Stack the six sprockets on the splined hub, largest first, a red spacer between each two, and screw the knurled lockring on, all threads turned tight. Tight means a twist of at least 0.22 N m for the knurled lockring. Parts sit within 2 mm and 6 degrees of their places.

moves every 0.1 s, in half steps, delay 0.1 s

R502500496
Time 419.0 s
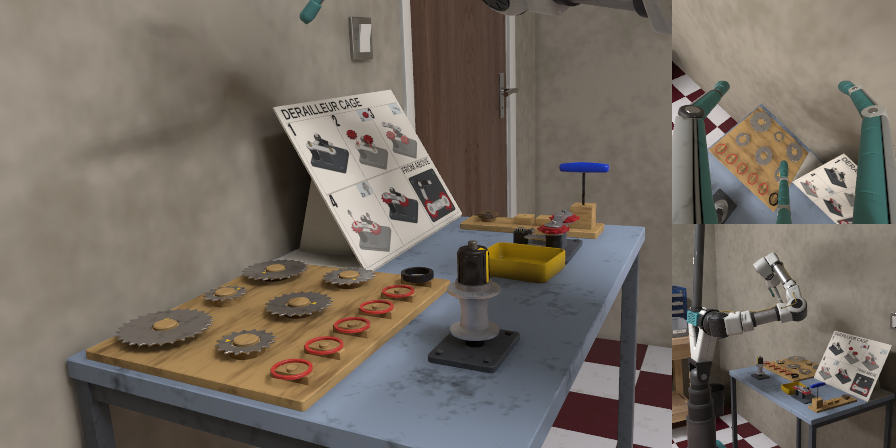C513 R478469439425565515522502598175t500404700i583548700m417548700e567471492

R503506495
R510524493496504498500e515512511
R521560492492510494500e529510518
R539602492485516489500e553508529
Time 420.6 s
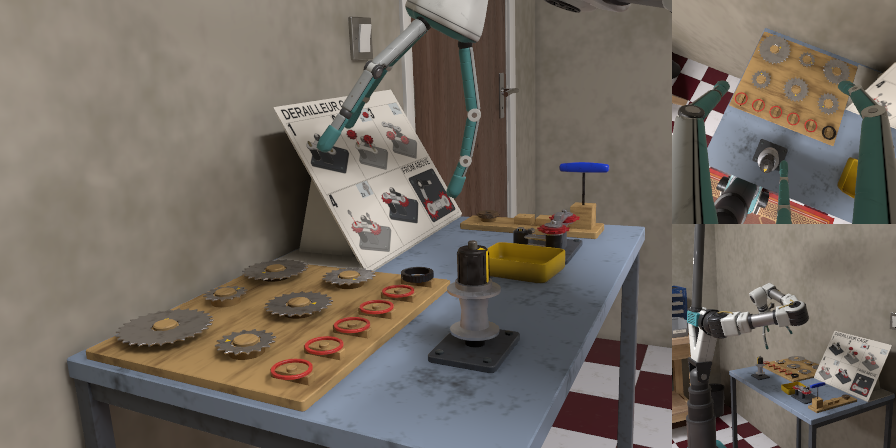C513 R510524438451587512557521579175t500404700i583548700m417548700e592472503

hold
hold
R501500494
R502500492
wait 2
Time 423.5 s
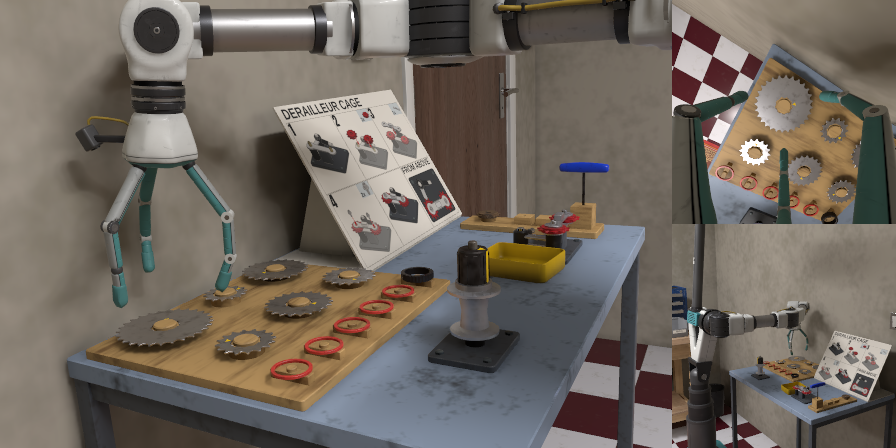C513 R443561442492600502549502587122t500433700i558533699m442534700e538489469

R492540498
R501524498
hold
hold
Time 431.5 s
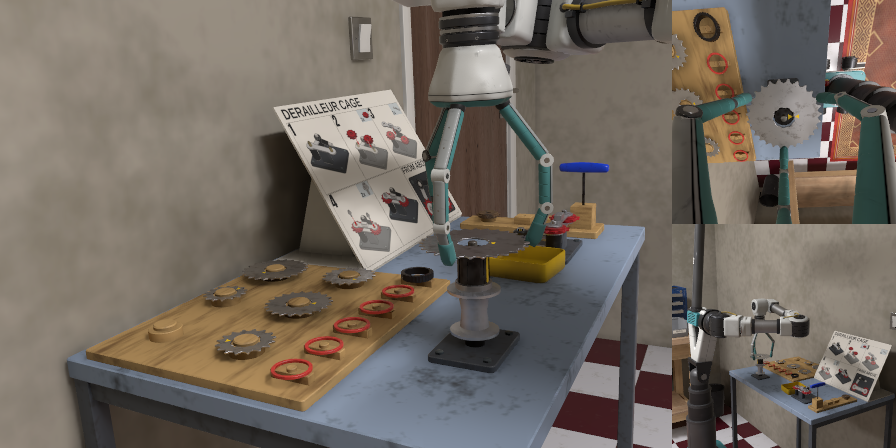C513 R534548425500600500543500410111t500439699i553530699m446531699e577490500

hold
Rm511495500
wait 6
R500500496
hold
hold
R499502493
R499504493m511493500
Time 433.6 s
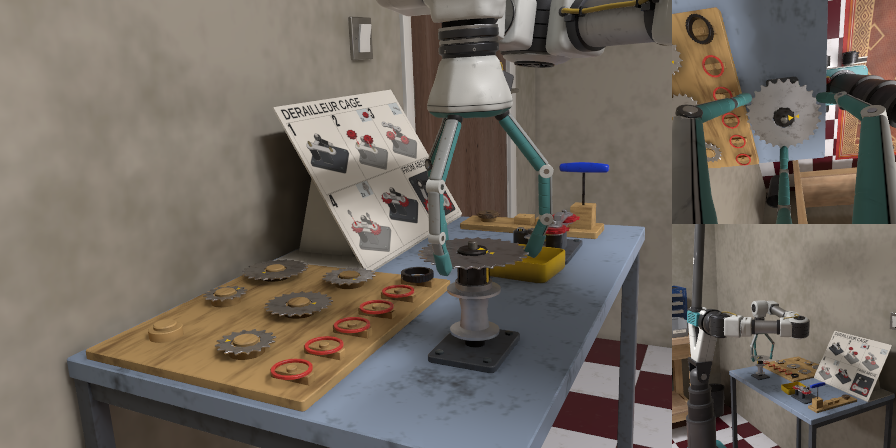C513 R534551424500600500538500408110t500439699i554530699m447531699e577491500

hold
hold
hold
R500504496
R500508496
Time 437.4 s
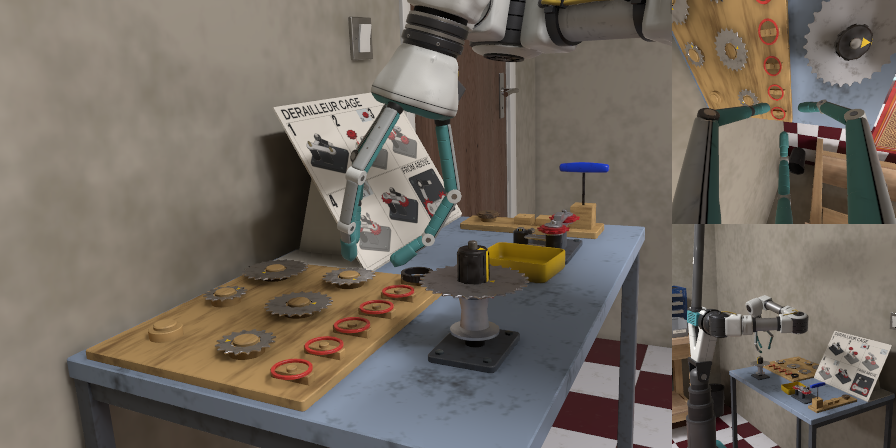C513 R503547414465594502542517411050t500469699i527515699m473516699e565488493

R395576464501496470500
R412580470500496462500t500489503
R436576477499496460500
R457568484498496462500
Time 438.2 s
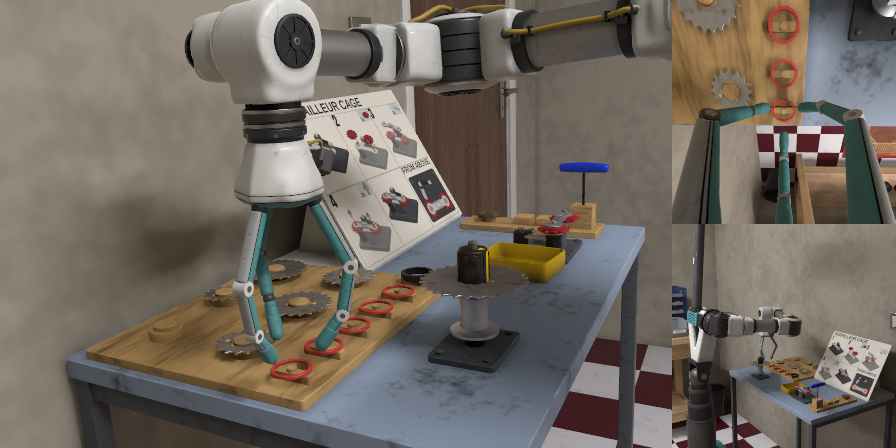C513 R484567407499600500549501413050t500469700i527515700m473516700e543498475

hold
hold
hold
hold
hold
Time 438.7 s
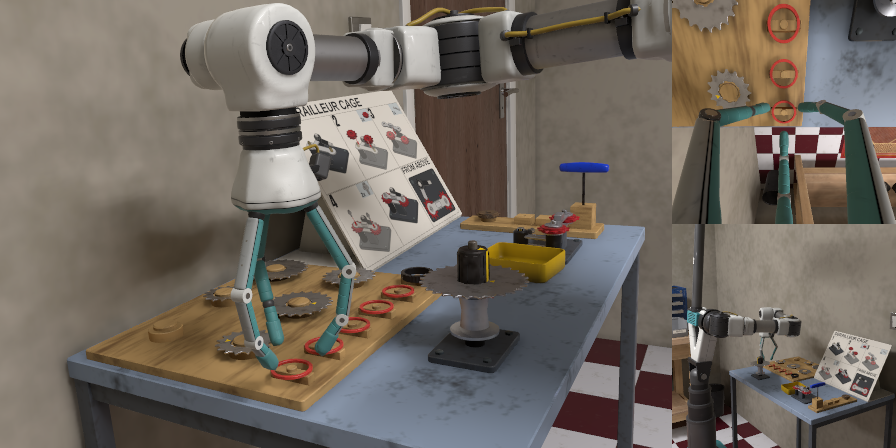C513 R484568408500600500549500413050t500469700i527515700m473516700e543499474

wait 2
R502510496
R502518496
R502528496
R502530496
R502526496
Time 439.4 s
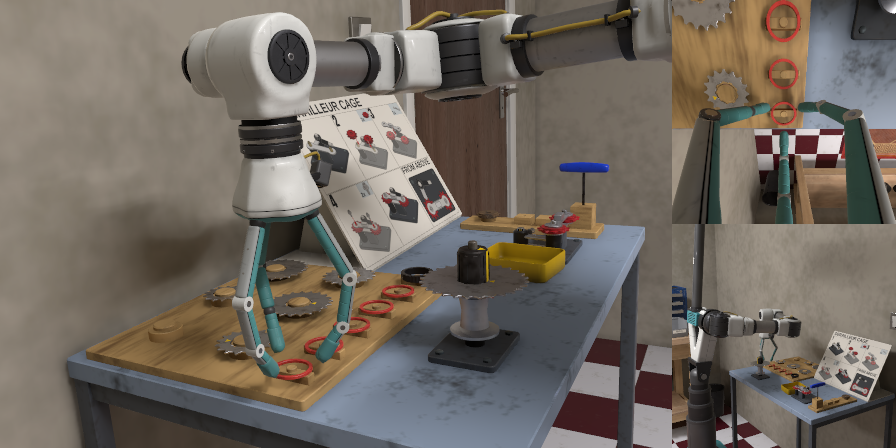C513 R484570407500600500549500413050t500469700i527515700m473516700e543500474

R502518496
R501510498
R501506498
hold
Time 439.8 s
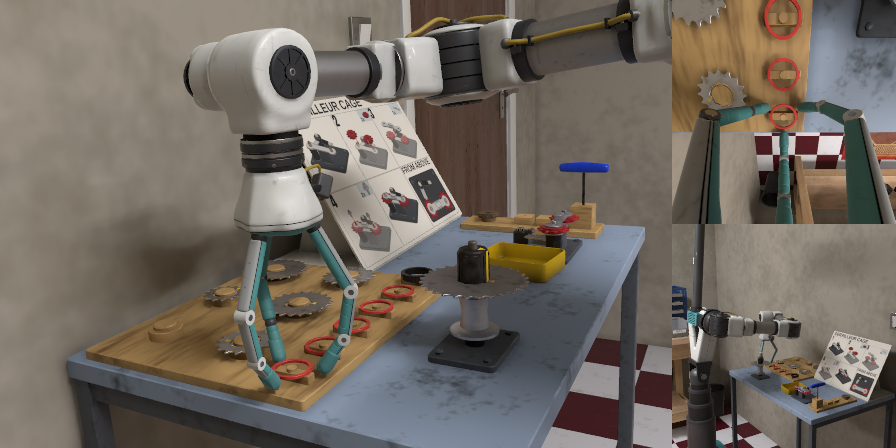C513 R484573407500600500549500413050t500469700i527515700m473516700e543502474

Rt500503500i497499500m503498500
Rt500505500i495497500m505497500
Rt500505500
Rt500501500i499499500m501500500
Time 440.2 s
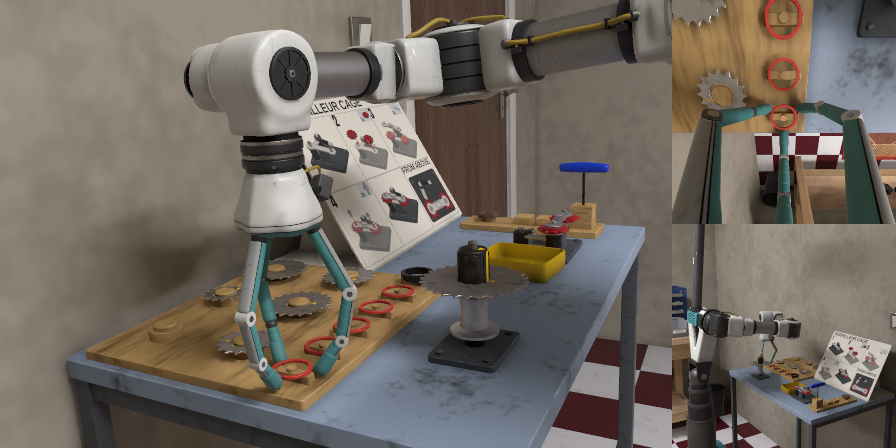C513 R484573408500600500549500413042t500473700i524514700m476514700e543502474

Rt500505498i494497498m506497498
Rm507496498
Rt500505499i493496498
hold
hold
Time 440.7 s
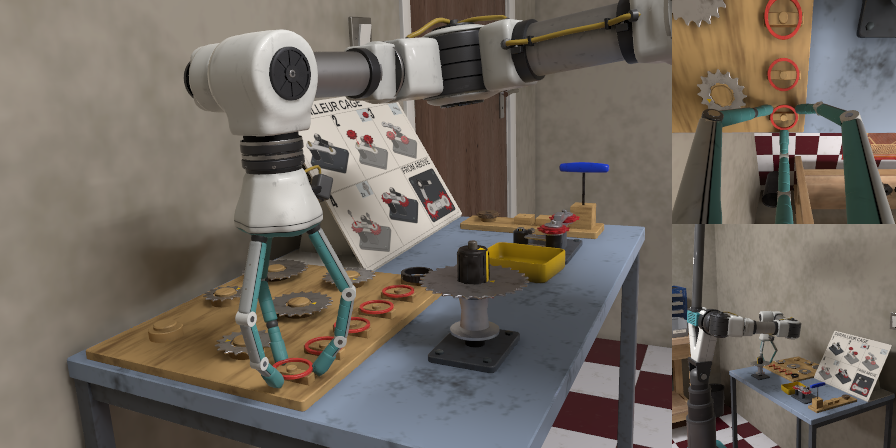C513 R484573408500600500549500413039t500474699i523513699m477513699e543502474

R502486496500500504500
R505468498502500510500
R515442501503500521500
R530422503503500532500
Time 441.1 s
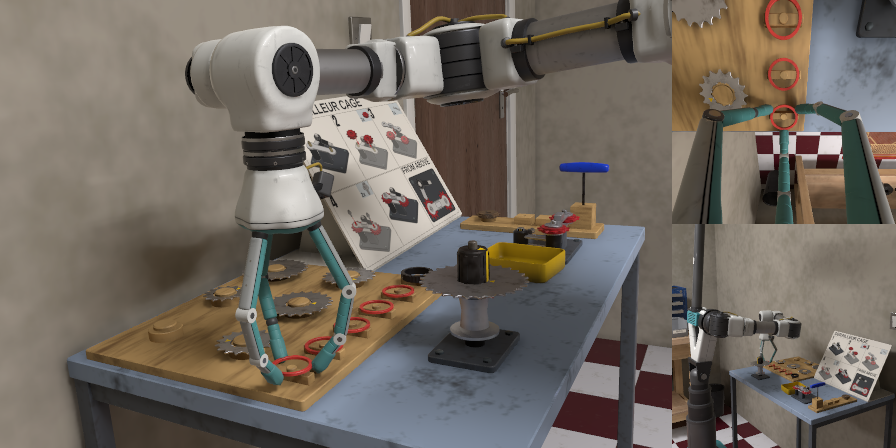C513 R484572408498600500548501413039t500474699i522513699m477513699e543501475

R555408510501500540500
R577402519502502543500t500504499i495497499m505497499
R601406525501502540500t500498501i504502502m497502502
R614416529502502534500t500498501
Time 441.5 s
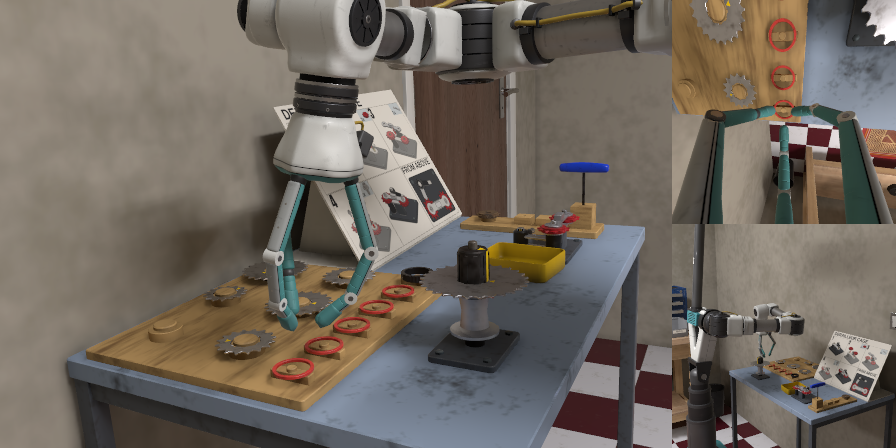C513 R489558410479598501547511412027t500478698i516510698m483510698e551494484

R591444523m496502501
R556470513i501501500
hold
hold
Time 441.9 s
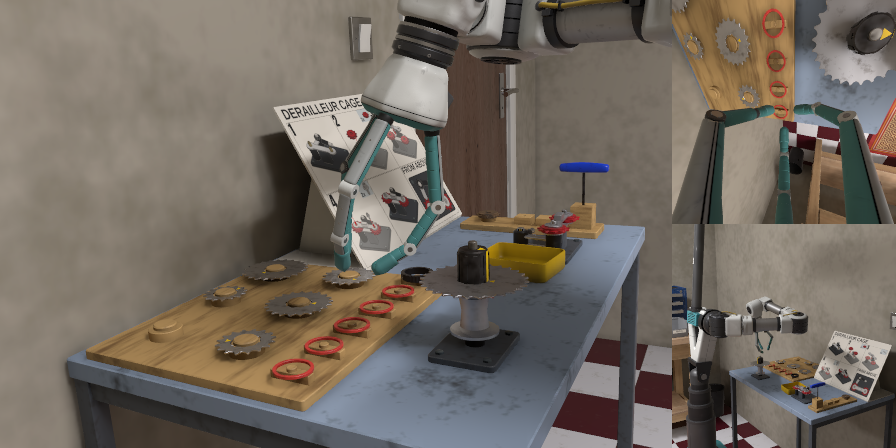C513 R503547414464593502544519412035t500476699i521512700m479512699e564489493

hold
R500502496t500499500i501500500
R490504493500500491500t500493500i506503500m495503500
R475512488501500485500t500492500i507504500m494504500
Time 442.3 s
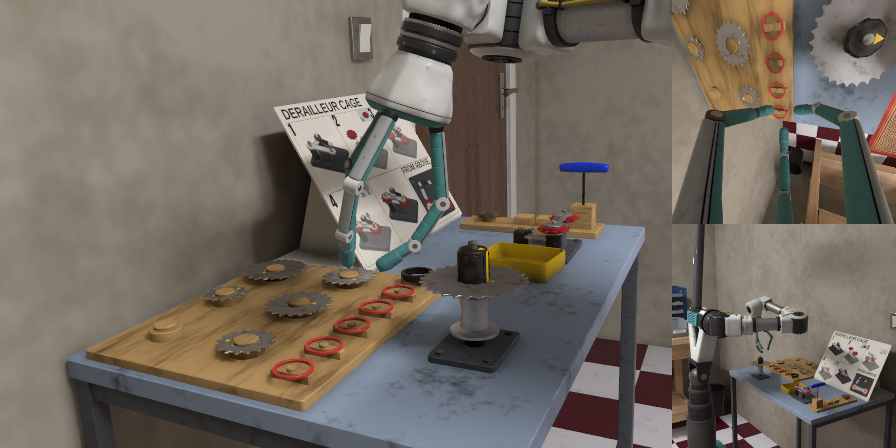C513 R503547414464593502544518412035t500476699i521512699m479512699e564489493

R453530482499500478500t500494500i505503500
R434550476500500476500
R424570473499500473500m499500500
R420580473499500473500
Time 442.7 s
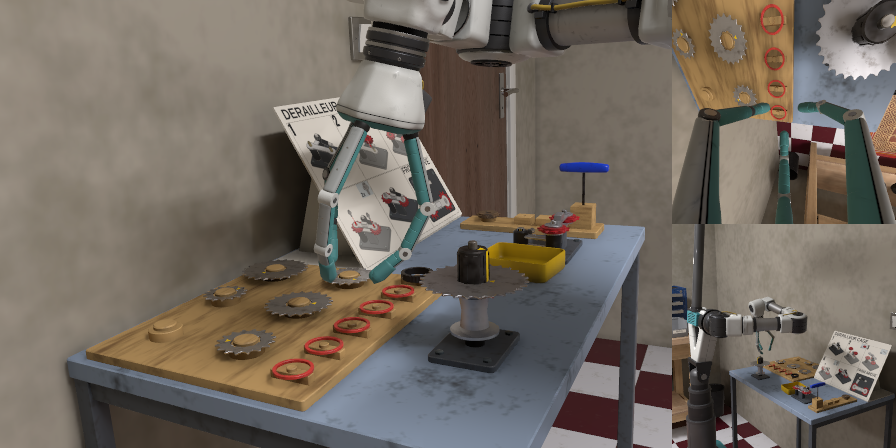C513 R498550412474597502546514412050t500469699i527515700m473516699e557490489

R430580476501500474500
R441570479501500474500
R460556486500500476500
R474540490500500476500
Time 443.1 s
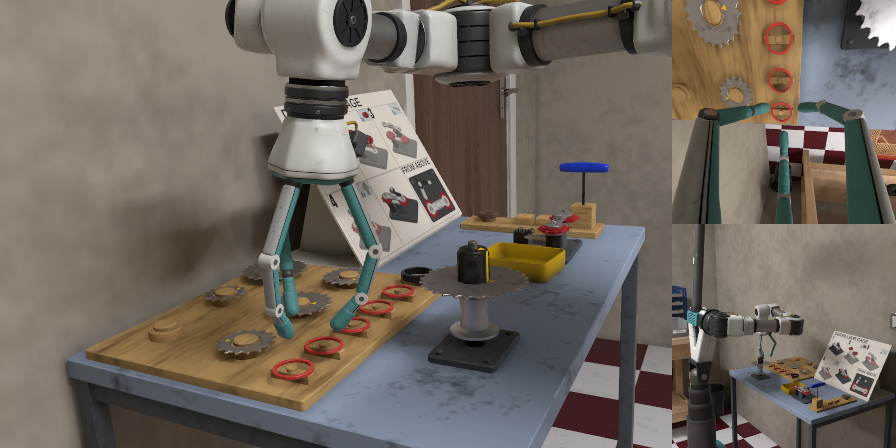C513 R487563409489599502547507412050t500469699i527515700m473516699e547496479

R487524494
R495512496500500491500
hold
hold
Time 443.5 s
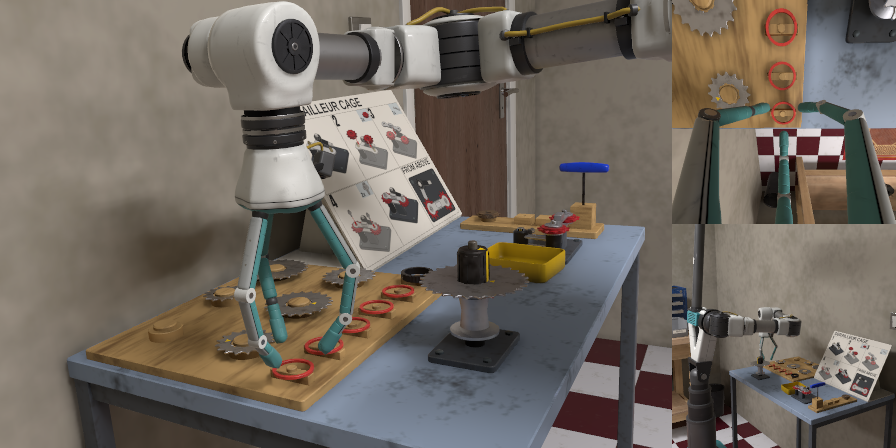C513 R485568408500600502548502412050t500469699i527515700m473516699e542499474

hold
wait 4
R501506498
R499512497498500499500
R499520497
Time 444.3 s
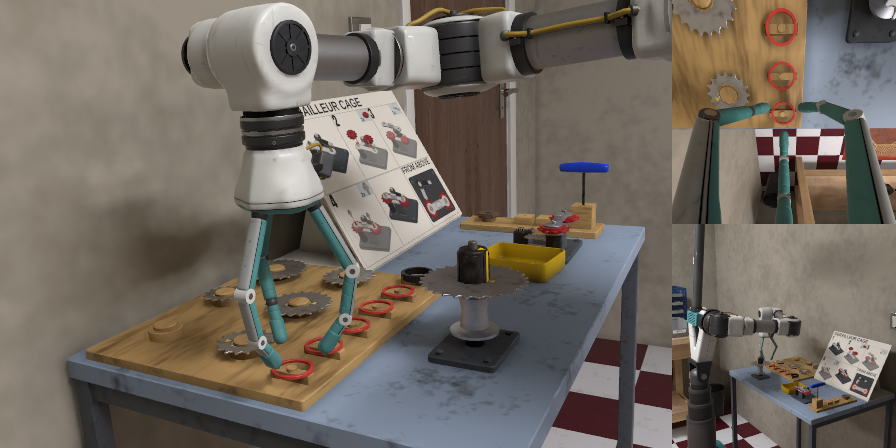C513 R485568408500600502548501412050t500469699i527515700m473516699e542499474

R499524497497500501500
R500524496
R500522496
R502518496
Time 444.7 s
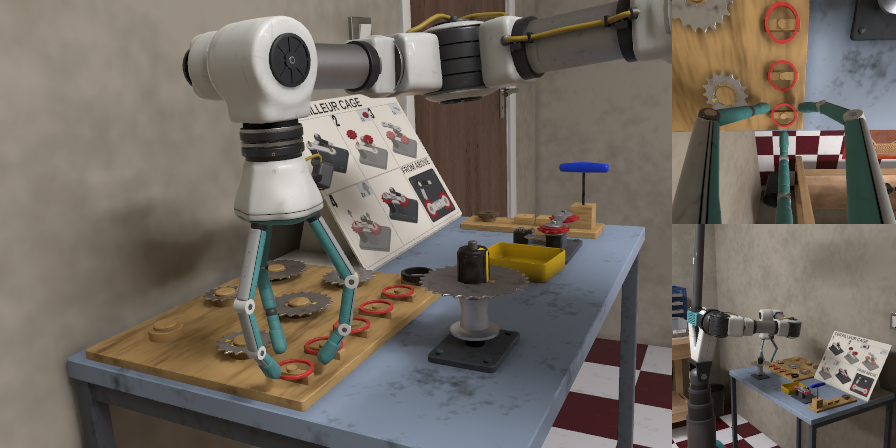C513 R484571408500600500548500412050t500469699i527515700m473516699e543501475

R500514496
hold
hold
R501502498
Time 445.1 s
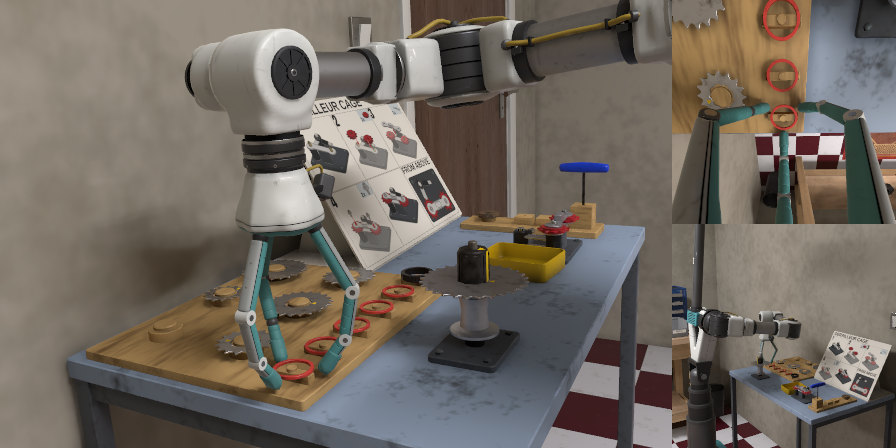C513 R484573408500600500548500412050t500469699i527515700m473516699e543502474

Rt500505500i496498500m504498500
hold
Rt500505500i496498500m504498500
Rt500501500i499499500m501499500
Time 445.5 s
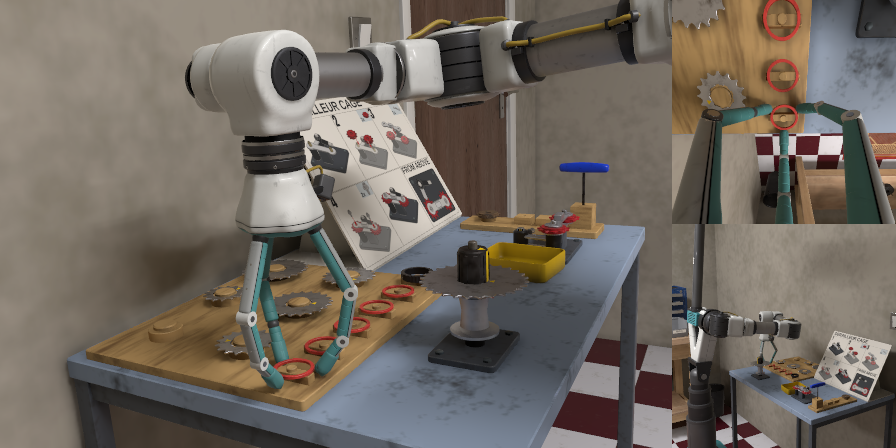C513 R484574408500600500548500412042t500473699i524514700m476514700e543502474

Rt500504499i494496498m506496498
hold
Rt500505499i493496499m506497499
Ri494497499
hold
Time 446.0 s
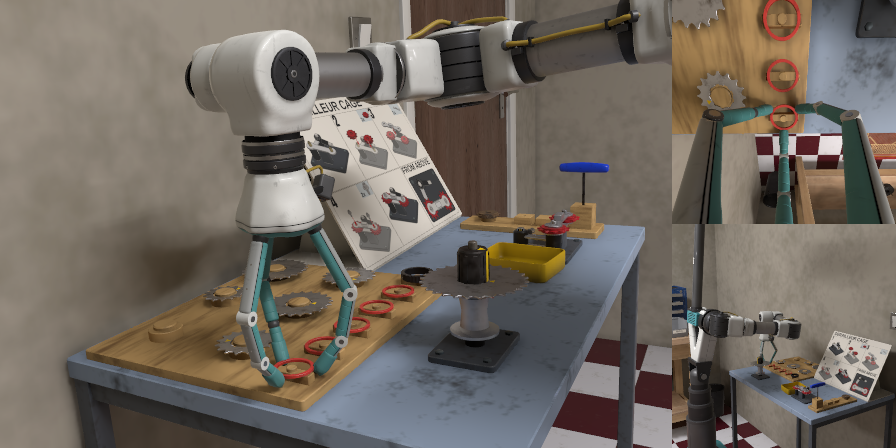C513 R484574408500600500548500412040t500474699i523513699m477513699e543502475

hold
R502496496
R502492496
R502486496
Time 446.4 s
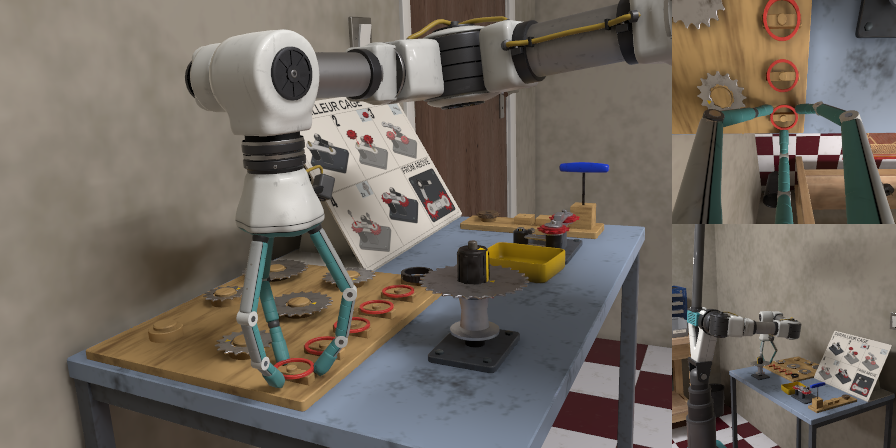C513 R484573408500600500548500412039t500474699i523513700m477513699e543502475

R502482496
R502480496
R502480496
R502482496
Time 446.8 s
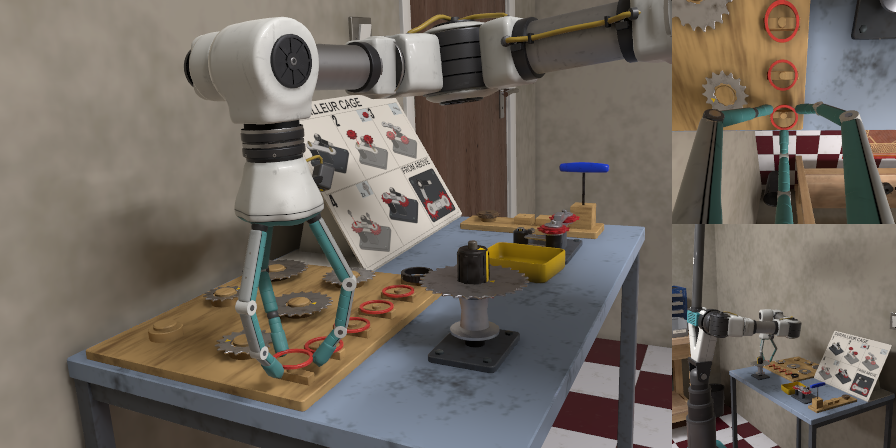C513 R484570408500600500548500412039t500474699i523513700m477513699e543501475

R501484498
hold
hold
hold
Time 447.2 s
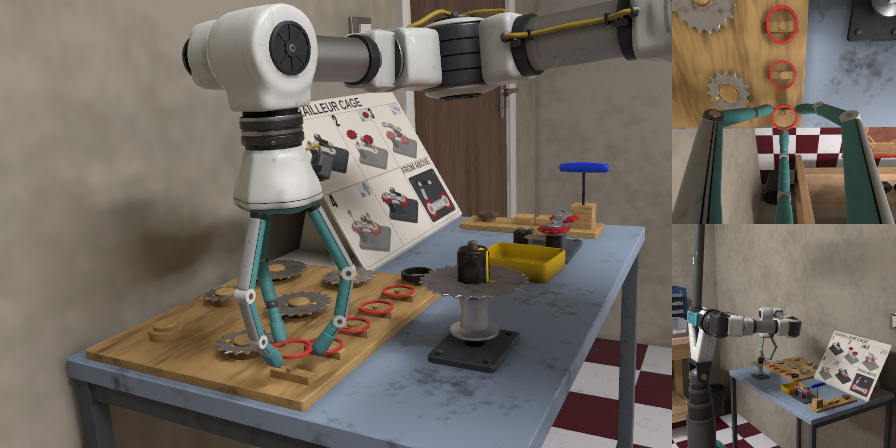C513 R484568408500600500548500412039t500474699i523513700m477513699e543500475

R502500496
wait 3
R505486498
R513472501
R530450507500498500500
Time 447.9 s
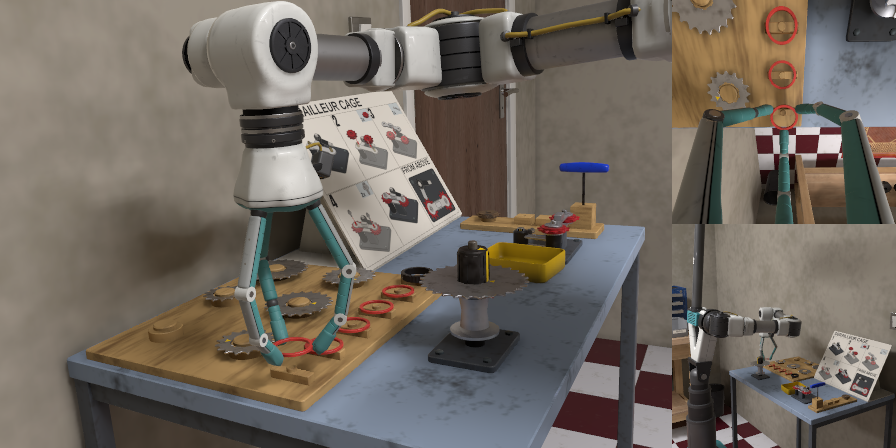C513 R484568408500600500548500412039t500474699i523513700m477513699e543499475

R551438513
R576428522
R597426528500498500500
R613426533
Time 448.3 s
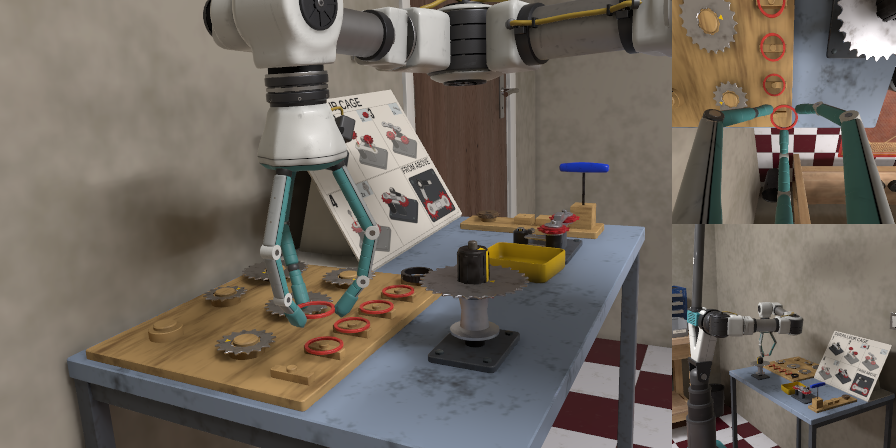C513 R492557410499600500549500413039t500474699i523513700m477513699e546495479

R622432537501496498500
R625440539
R627448540e588474561
R624460536501498498500e597462561
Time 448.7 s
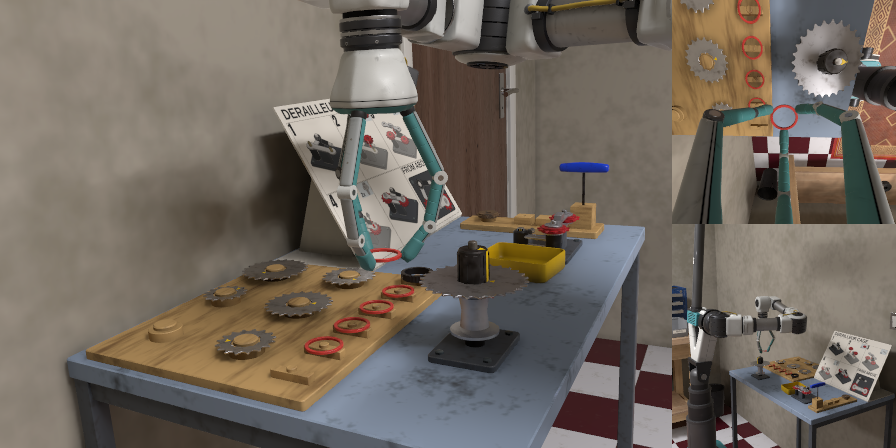C513 R511546417499600500550500413039t500474699i523513700m477513699e557490489

R616472535501496498500e598462555
R600490527e587478545
R578506521
R551518513499498497500
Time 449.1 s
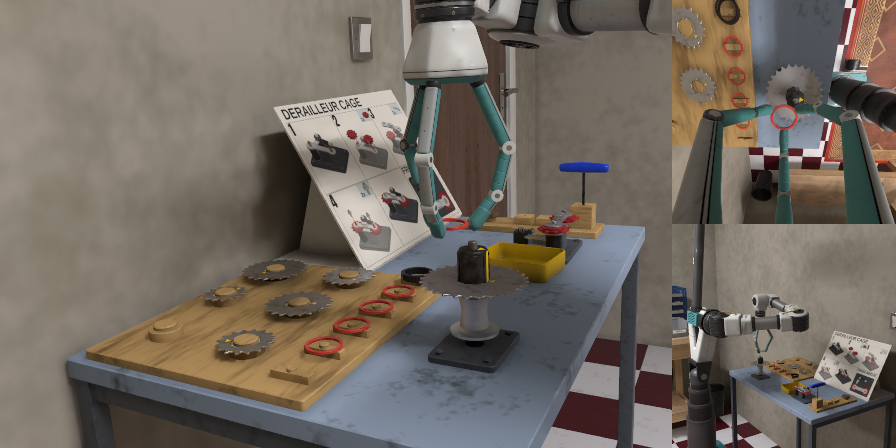C513 R529542423499600500551501414039t500474699i523513700m477513699e572484497

R531524506m506496498
R513526500
R505526498501498498500
R502524496
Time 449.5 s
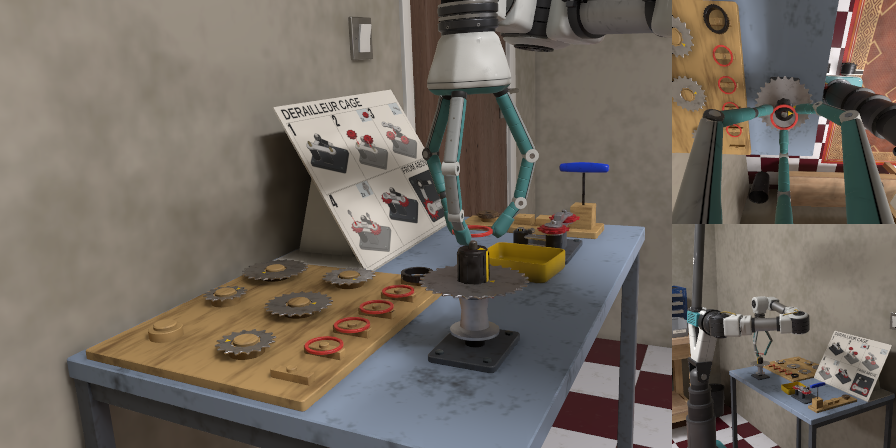C513 R534545425500600500552500415039t500474699i523513700m477513699e578486500

R502520496
R500516496
R500510496
hold
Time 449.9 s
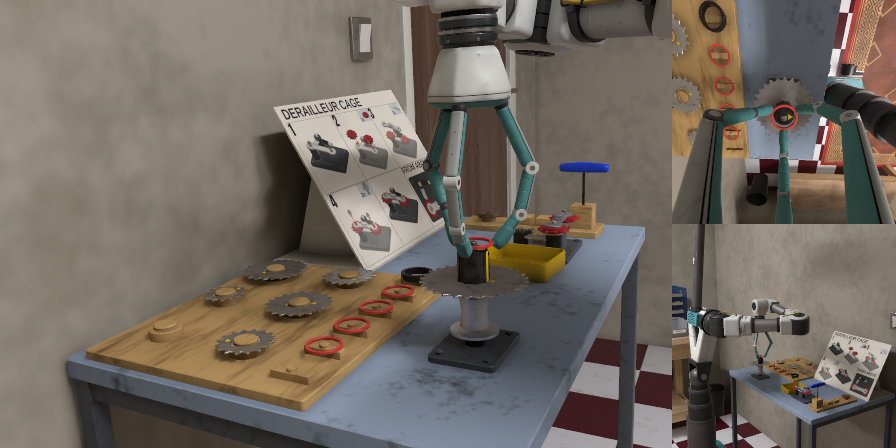C513 R534549425500600500553500415039t500474699i523513700m477513699e578487500

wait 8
R502502496
R502504496
R502506496i495495498m506498499
R500508496
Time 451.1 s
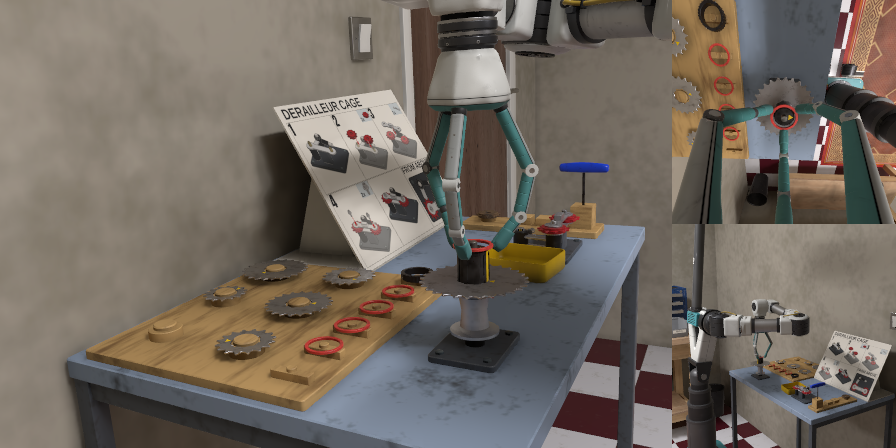C513 R534549425500600500553500415039t500474699i523513700m477513699e578488500

R500508496
R500508496i494497498
R502508496
R502508496
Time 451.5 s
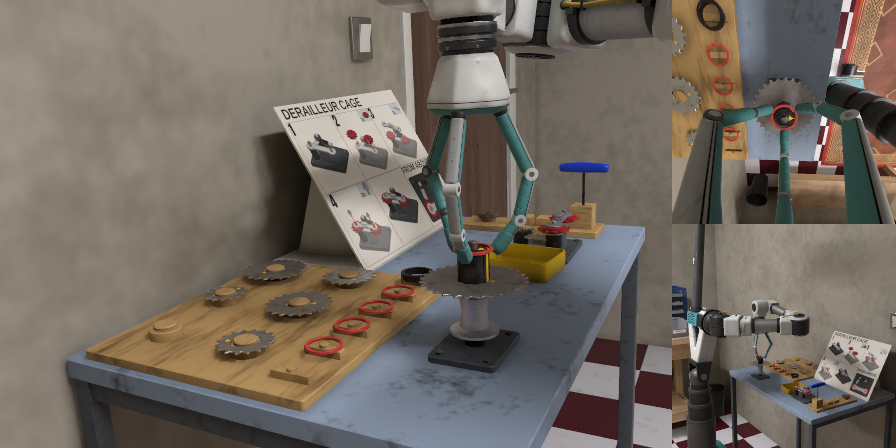C513 R534550425500600500553500415039t500474699i523512699m478514699e578488500

R502508496
R502508496i493497499m505496498
hold
hold
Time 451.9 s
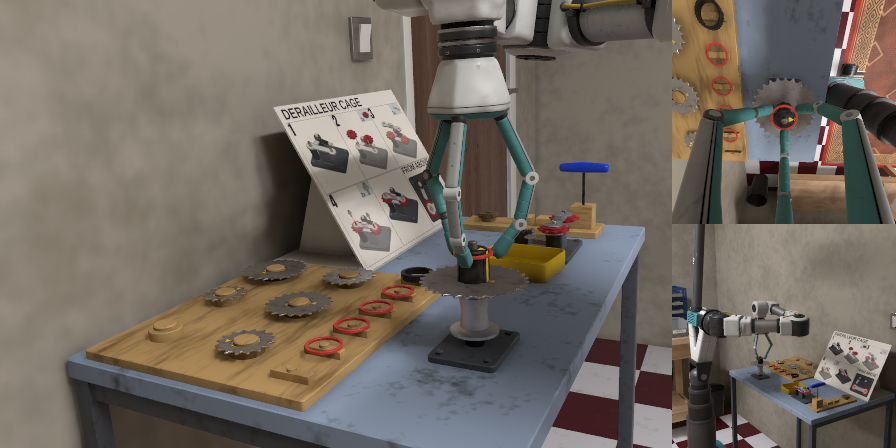C513 R534551425500600500553500415039t500474699i523513699m478514699e578489500

hold
hold
R500504496
R500508496
R500514496
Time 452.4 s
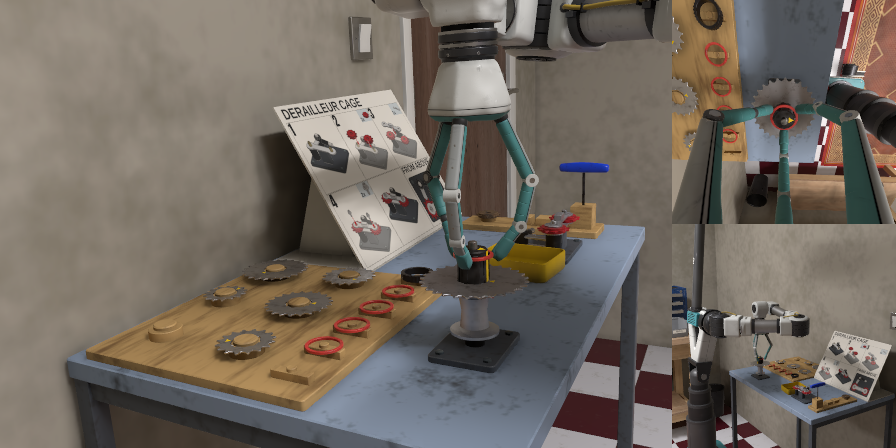C513 R534552425500600500553500415039t500474699i522513699m477513699e578489500

R500516496
R502518496
R502518496
R502518496
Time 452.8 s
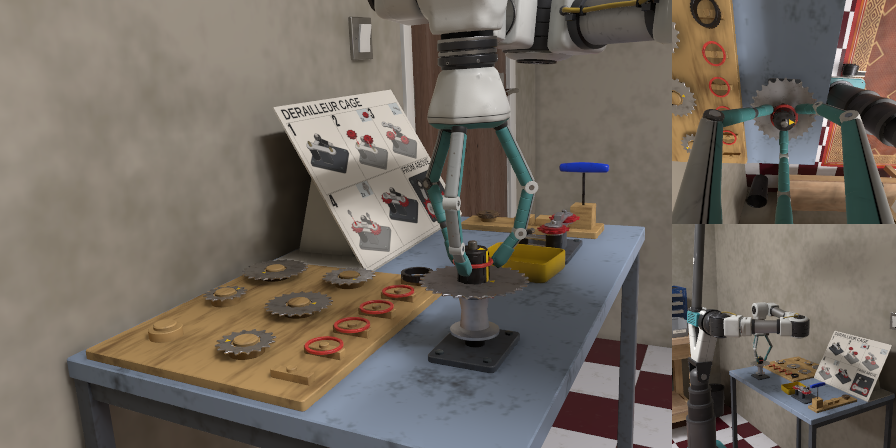C513 R534554425500600500553500415039t500474699i522513699m477513699e578490500

R502516496t500503499i496497499m504498499
Rt500501500i499499500m502499500
Rt500499500i501500500m499500500
Rt500499500i501501500m499501500
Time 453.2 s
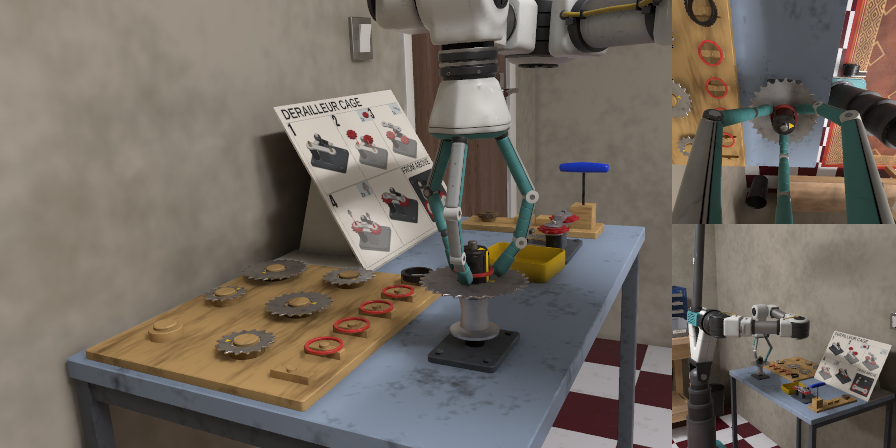C513 R534556425500600500553500415040t500474699i523513700m477513699e578492500

R500502496t500498500i502501500m498501500
Rt500497500i502502500m498501500
Ri503502500m498501500
Rt500498500
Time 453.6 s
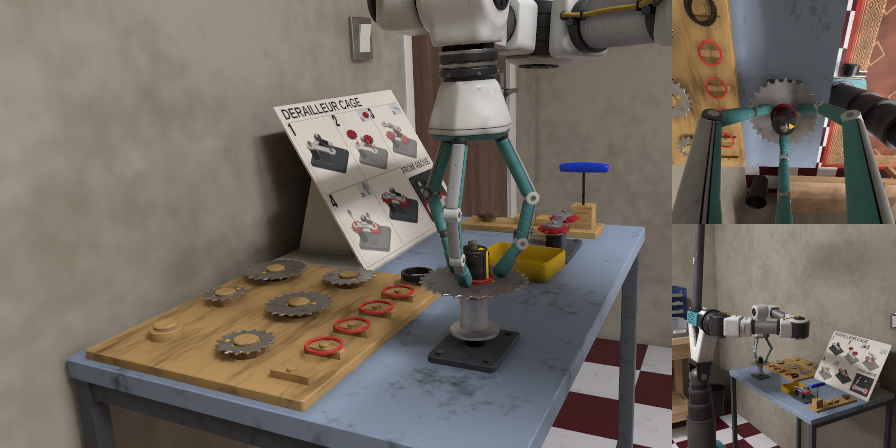C513 R534556425500600500553500415044t500472699i525514700m475514699e578492500

hold
hold
R502486496500508500500t500497500i503502500m498501500
R502468496501516503500t500492500i509505500m493504500
R499440497503526508500t500487500i512507500m488507500
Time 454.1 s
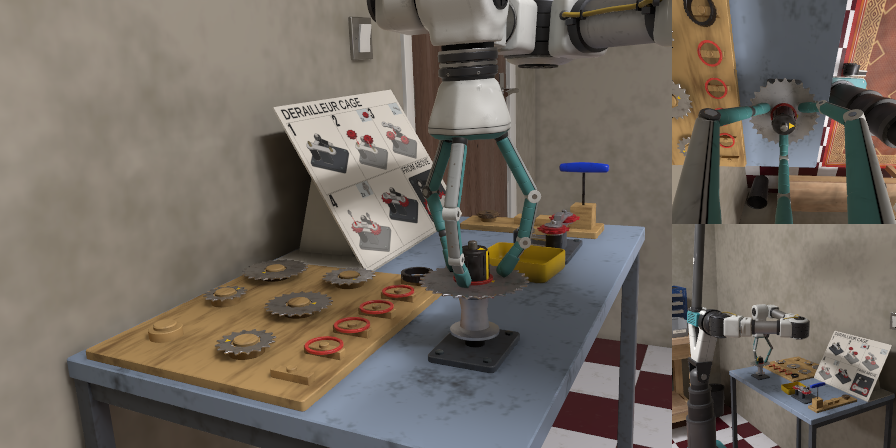C513 R534556424500600500551500414051t500468699i528517700m473515699e578492500

R496422500506532516500t500484500i514508500m485509500
R478416509510532527500t500483500i514508500m484509500
R455424521512528535500t500484500i513507500m486508500e520446505
R426444536514524540500
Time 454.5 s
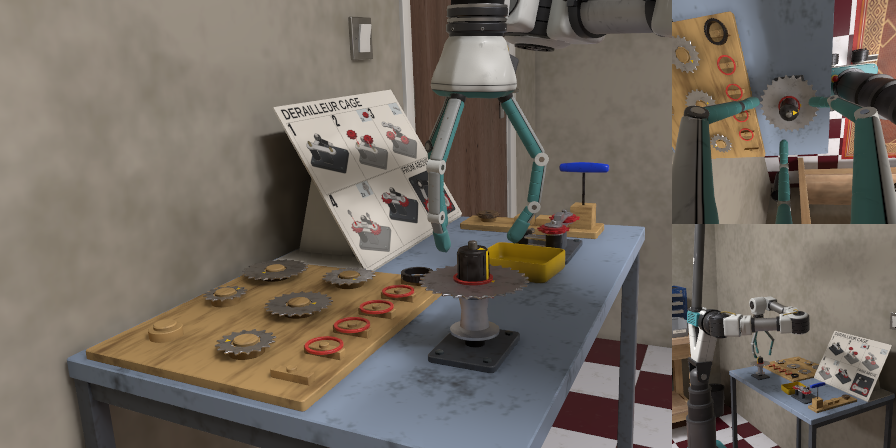C513 R532546425493600503538505408086t500451699i543525700m458524699e578485500

R404468550515520544500
R391492562515520544500
R387510571512520545500
R387524575507524541500
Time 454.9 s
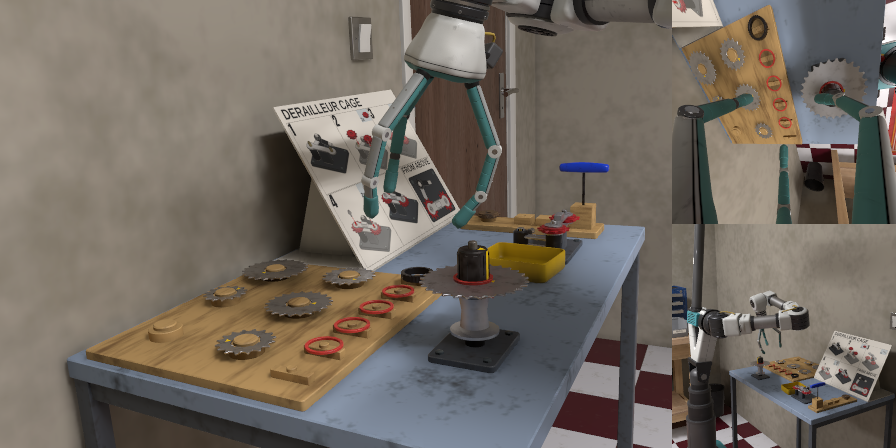C513 R518538433472595512524519405105t500441699i551529700m449529699e580480501

R388532578501530536500e527542513
R391540581494534526500e518540508
R394544585488536516500
R396548590482534500500
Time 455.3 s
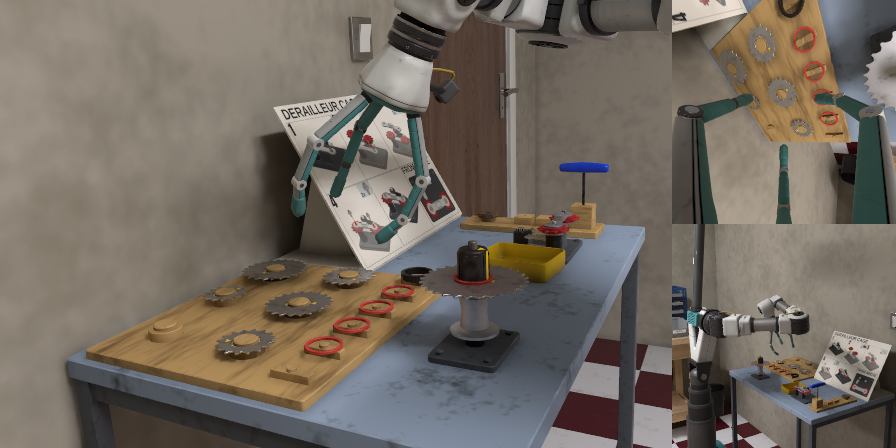C513 R497543448456588519502523403105t500441699i551529700m449529699e584485502

R399550596478530485500
R403554603475524473500
R410556606474522466500
R420558613476520462500
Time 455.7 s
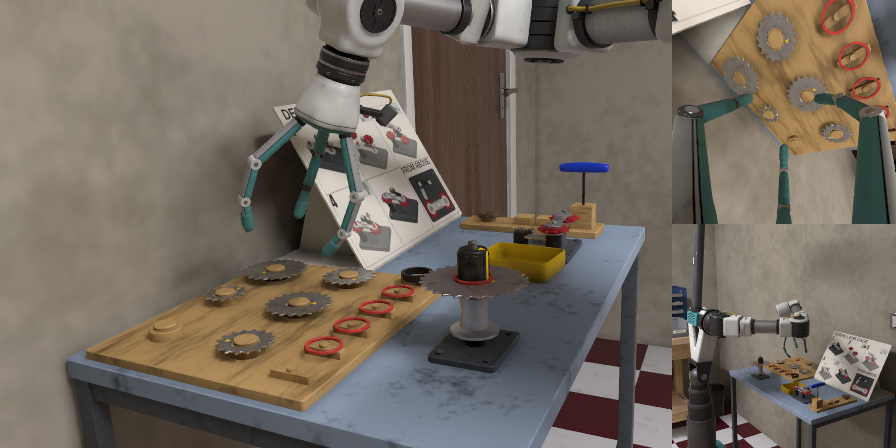C513 R481551463467593515488512401105t500441699i551529700m449529699e581490501

R434560617477520460500
R450558616478520461500
R466554610481524465500
R484546594486530474500
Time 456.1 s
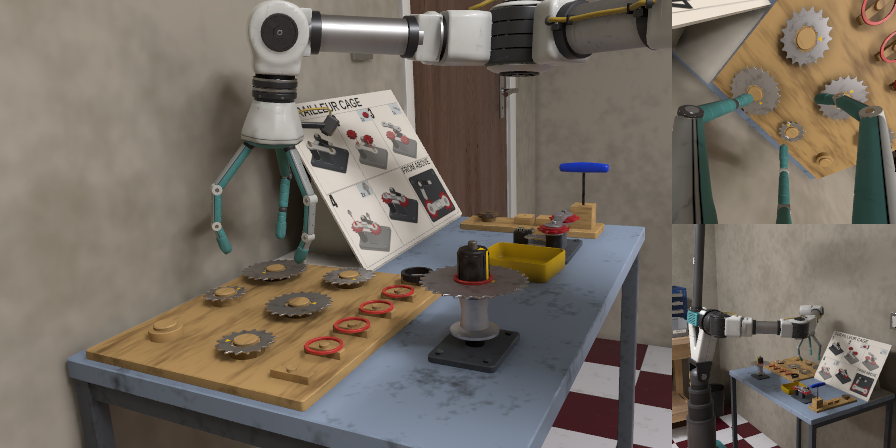C513 R472561481489599505479502402105t500441699i551529700m449529699e570494496

R498536579492534483500
R507526556497526492500
R509518537499516497500
R507510519
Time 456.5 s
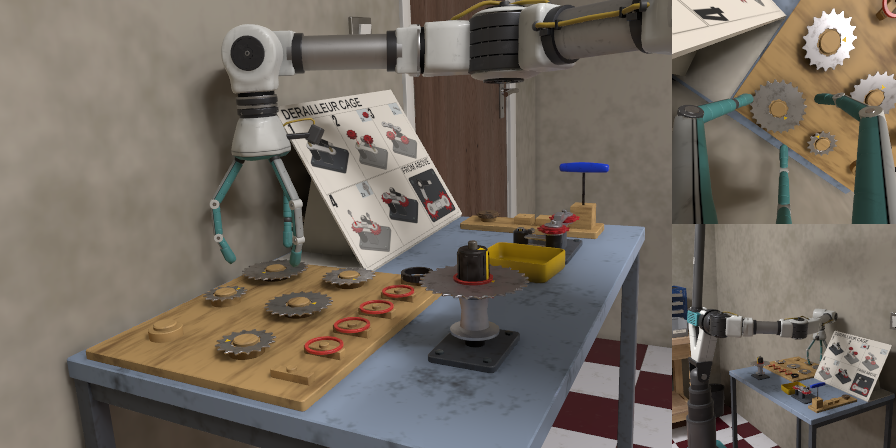C513 R471566492500600500465500406105t500441699i551529700m449529699e563496492

hold
hold
R501500498
hold
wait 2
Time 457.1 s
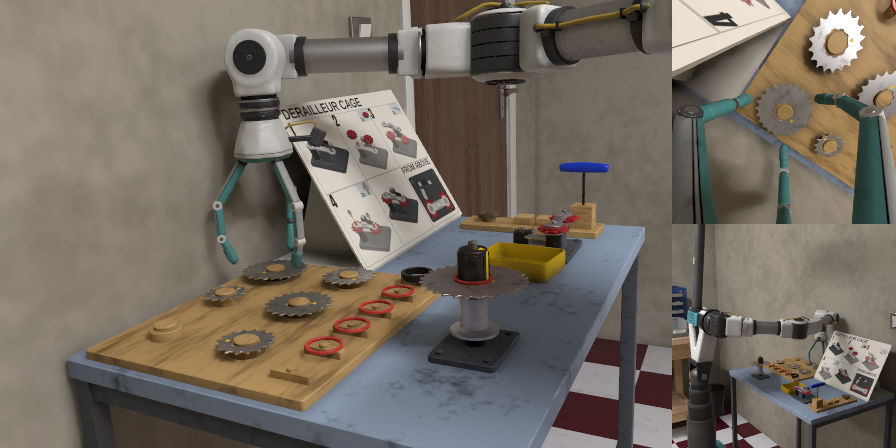C513 R472568495500600500462500407105t500441699i551529700m449529699e563496492

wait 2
R503508495
R504518495
R504526495
R504528497
R502524496
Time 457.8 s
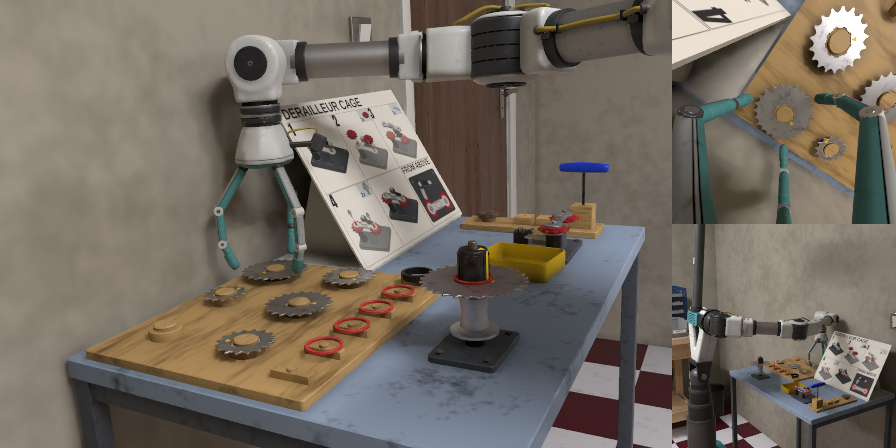C513 R472570495500600500462500407105t500441699i551529700m449529699e563497492

R502518496
hold
hold
hold
